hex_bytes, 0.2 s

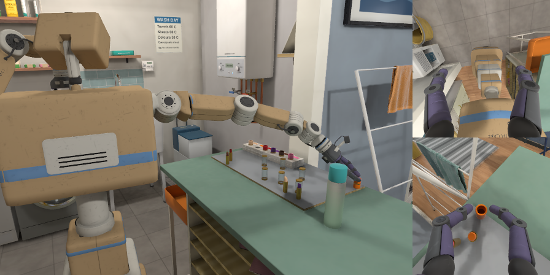R 551 445 992, 69 64 -33, -43 0 -90, 31, tips 0 -24 146, 0 23 147. L -610 216 1229, 0 100 0, 93 0 36, 126, tips 0 75 146, 0 -74 147. Base. Camera 501, -1 27 96, 100 2 0

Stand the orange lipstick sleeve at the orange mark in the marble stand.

7B8806842800800800D828008268008007DF800800800800800800800000800800800800800800800800800
